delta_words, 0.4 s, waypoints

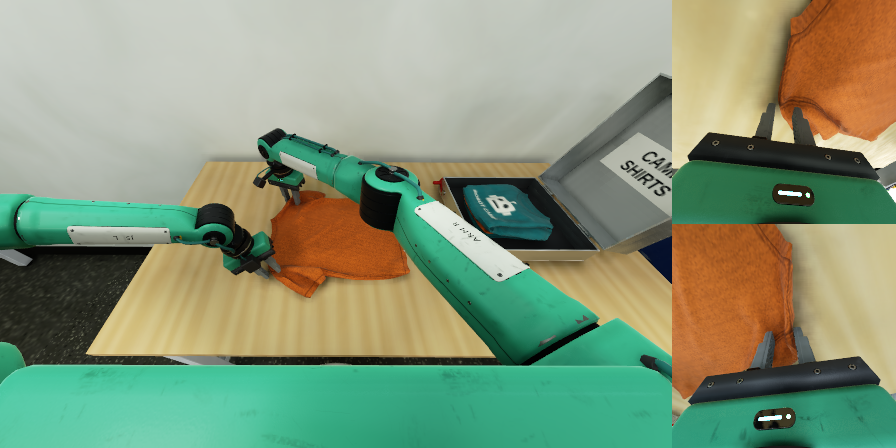R -149 544 560, 9 100 -1, -91 8 41, 29. L -176 553 292, 34 94 0, 87 -31 38, 26. Base. Head 0 50. Camera 581, 0 77 64, 100 0 0

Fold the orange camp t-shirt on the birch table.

R right 78 up 86 near 2 tipaway 1 cw 10 tipleft 4 L left 34 up 65 away 19 tipaway 4 cw 16 tipleft 5 open 3 B500500500
